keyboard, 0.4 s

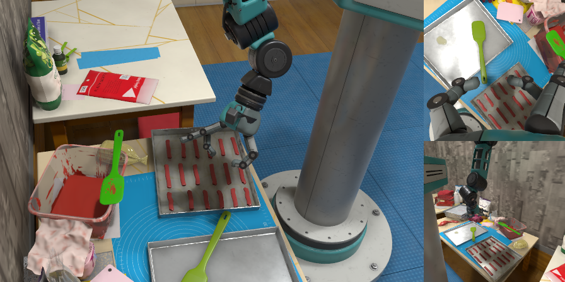R 62 685 698, -35 82 -44, -89 -14 44, 36, tips 0 -27 107, 19 86 109, 0 23 110, -19 86 109. Camera 898, 4 67 74, 100 -6 0

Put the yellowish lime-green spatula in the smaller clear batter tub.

> d17 f63 w2 k1 q3 l4 x4 thumb 0 5 -2 middle 0 -1 -1
